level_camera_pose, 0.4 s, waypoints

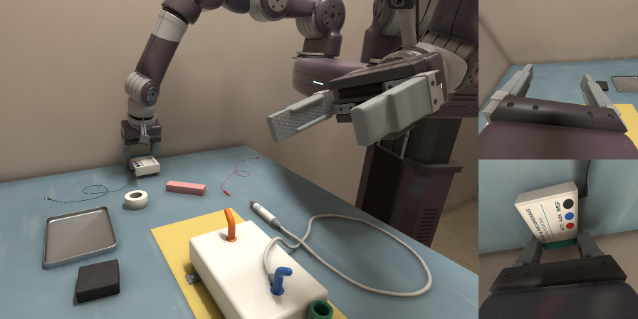R -272 317 788, -19 94 28, -85 -2 -52, 65. L 71 63 253, -80 25 -54, -48 27 83, 94. Base. Camera 343, 1 36 93, 100 -4 0
R432579447481594528415498448065 L518516313420525446452527583094 B500500500

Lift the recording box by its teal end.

R441571430483597518442505419055
